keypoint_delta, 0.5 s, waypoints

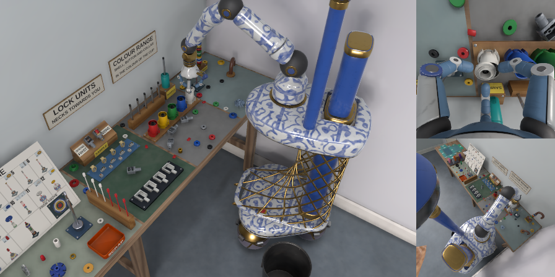R -87 1292 1584, 0 100 0, -91 0 -42, 47, tips 0 -32 133, 27 16 132, -27 16 133. Base. Camera 1376, 0 72 69, 100 0 0

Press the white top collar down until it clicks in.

R500503500492500496509500504t500504500i496498500m505497500 B500500500
